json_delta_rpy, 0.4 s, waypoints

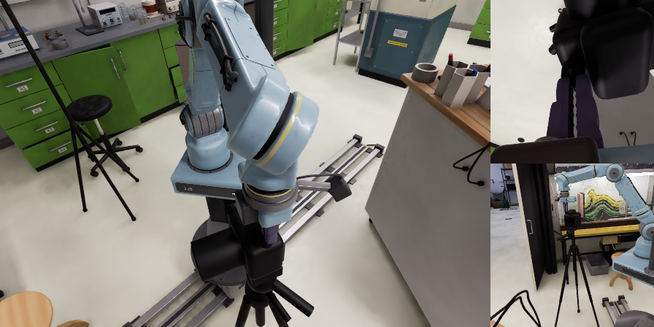R 536 279 1207, 0 0 -100, -87 -50 0, 4. Base. Camera 772 310 1565, -72 -18 -67, -20 98 -6

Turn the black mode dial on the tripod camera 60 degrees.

{"arm": {"position": {"x": 2.1, "y": -0.6, "z": 0.0}, "rotation": {"roll": 0.0, "pitch": 0.0, "yaw": -17.5}, "grip": 0.00}}
